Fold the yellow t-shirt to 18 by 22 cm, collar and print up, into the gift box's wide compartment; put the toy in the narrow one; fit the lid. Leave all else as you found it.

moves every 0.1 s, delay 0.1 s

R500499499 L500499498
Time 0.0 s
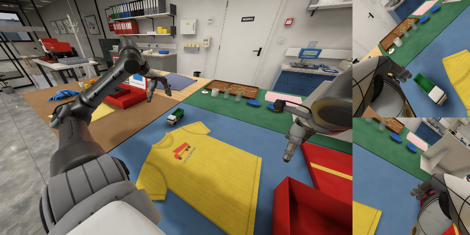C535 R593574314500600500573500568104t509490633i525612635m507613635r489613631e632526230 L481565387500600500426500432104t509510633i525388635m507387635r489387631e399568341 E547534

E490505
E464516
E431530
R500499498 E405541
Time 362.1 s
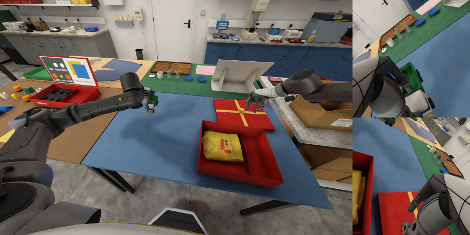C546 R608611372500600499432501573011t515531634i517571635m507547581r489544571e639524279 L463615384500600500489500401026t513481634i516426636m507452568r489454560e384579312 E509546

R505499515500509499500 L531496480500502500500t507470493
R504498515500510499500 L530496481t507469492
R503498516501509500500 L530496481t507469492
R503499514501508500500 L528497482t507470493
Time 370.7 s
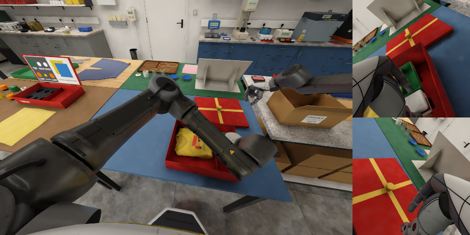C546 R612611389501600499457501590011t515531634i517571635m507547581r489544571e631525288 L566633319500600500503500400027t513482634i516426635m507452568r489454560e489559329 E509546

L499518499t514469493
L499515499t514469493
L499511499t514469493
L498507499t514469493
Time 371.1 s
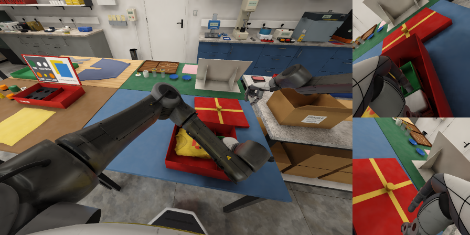C546 R612611388501600499457501590011t515531634i517571635m507547581r489544571e631525288 L566642319500600500503500400027t513482634i516426635m507452568r489454560e489565328 E509546

L499504499t514469493
L499502499t514469493
Lt514469493
Lt514469493
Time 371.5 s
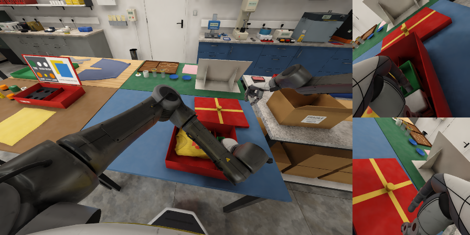C546 R612611389501600499457501590011t515531634i517571635m507547581r489544571e631525289 L566643319500600501503501400027t513482634i516426635m507452568r489454560e490566328 E509546

L499502499499501500500t514469493
L499500499499503500500t514469493
L499499499499504500500t514469493
L499499499499505500500t514469493
L498498499499507500500t514469493
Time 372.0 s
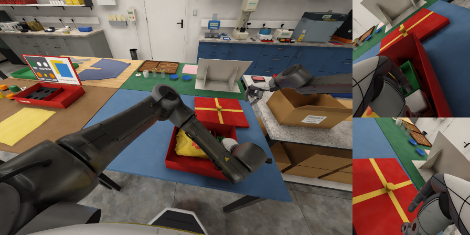C546 R612611389501600499457501590011t515531634i517571635m507547581r489544571e631525289 L566643319500600500500500400027t513482634i516426635m507452568r489454560e489566328 E509546

L498498499499507500500t513469493e497493503
L499499499499506500500t513469493
L499500499499506500500t513469493
L499501499500505500500t513469493
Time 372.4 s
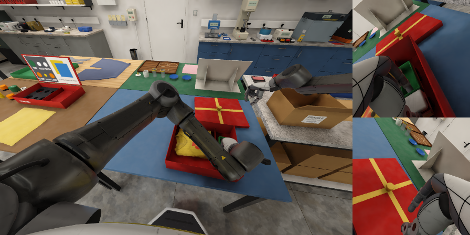C546 R612611389501600499457501590011t515531634i517571635m507547581r489544571e631525288 L566643319500600500490500400027t513482634i516426635m507452568r489454560e487563329 E509546

Lt513469493
Lt513469493
Lt513469492
Lt513469493
L499499499500500500500t513469493
Lt513469493
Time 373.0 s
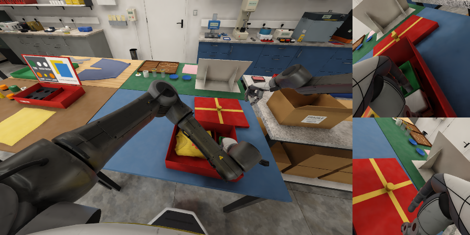C546 R612611389501600499457501590011t515531634i517571635m507547581r489544571e631525288 L566643319500600501486501401027t513482634i516426635m507452568r489454560e487563330 E509546

Lt512469493
Lt512469493
L499499499500500500500t512469493
Lt512469492
Lt512469492
Lt512469492
Lt510474495i504525492
Lt504489499i501511498
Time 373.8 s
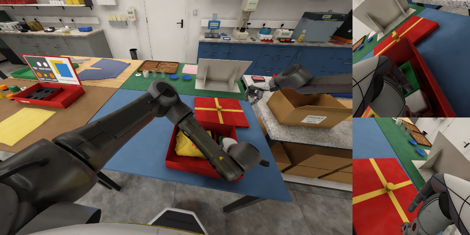C546 R612611388501600499457501590011t515531634i517571635m507547581r489544571e631525288 L566643319500600501486501401027t513482634i516426635m507452568r489454560e487563330 E509546

Lt500501500i500500501
Li500499500
hold
Lt500500499i500500499
Lt500502500i501499500
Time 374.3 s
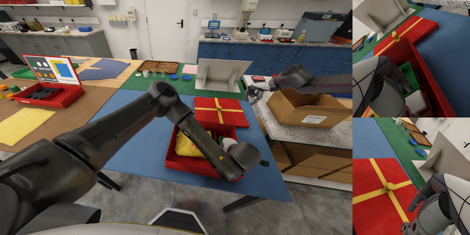C546 R612611388501600499457501590011t515531634i517571635m507547581r489544571e631525288 L566643319500600501486501401030t513484634i515424636m507452568r489454560e487563330 E509546

Lt499505500i500493500m500501502r500501502
Lt499506500i501488500m500501506r500501506
Lt499506500i500487500m500502508r500501507
Lt499504500i500491500m500501508r500501506
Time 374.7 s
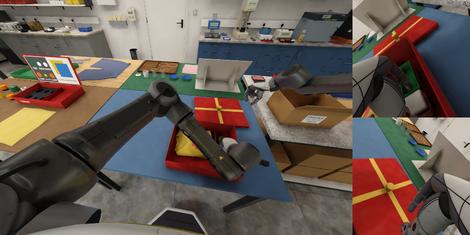C546 R612611388501600499457501590011t515531634i517571635m507547581r489544571e631525288 L566643319500600501486501401041t512490634i516412636m507453574r489455565e487563330 E509546

Lt500501500m500500506r500501505
Lt500499500r500501504
hold
hold
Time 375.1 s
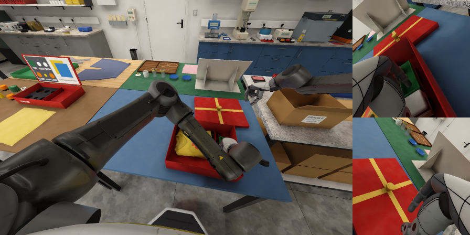C546 R612611388501600499457501590011t515531634i517571635m507547581r489544571e631525288 L566643319500600501486501401044t512491634i516408636m507453579r489456571e487563330 E509546

Lm500500501
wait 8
L499494499499500500500
L499488499
L499482500499500500500
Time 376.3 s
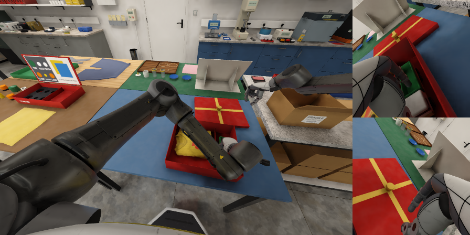C546 R612611388501600499457501590011t515531634i517571635m507547581r489544571e631525288 L566642319500600500486500401044t512491634i516408636m507453580r489456571e486562330 E509546

L499478500
L498474499
L496470500499501501500e496479504
L491465503499503500500e489475507
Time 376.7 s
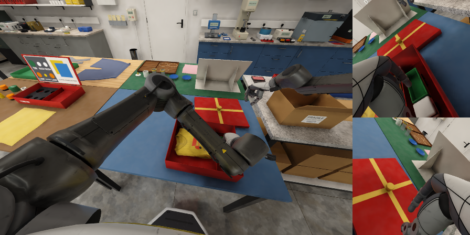C546 R612611388500600499457501590011t515531634i517571635m507547581r489544571e631525288 L566632319500600499486499401044t512491634i516408636m507453580r489456571e485558331 E509546

Re499504503 L485463505500504500500e480474509
L478469506500507500500
L475477507500509500500
L470483508500511501500
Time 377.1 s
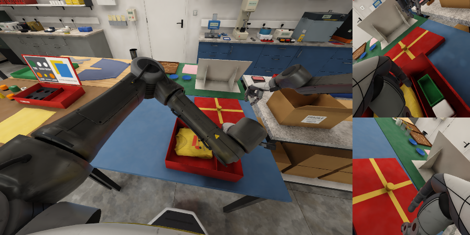C546 R612611388501600499457501590011t515531634i517571635m507547581r489544571e631525288 L559618322500600499477499403044t512491634i516408636m507453580r489456571e477547335 E509546

L465486509500513501500
L461489510500514500500e447488509
L457491510499514500500e442488506
L454491510499514500500e437490502
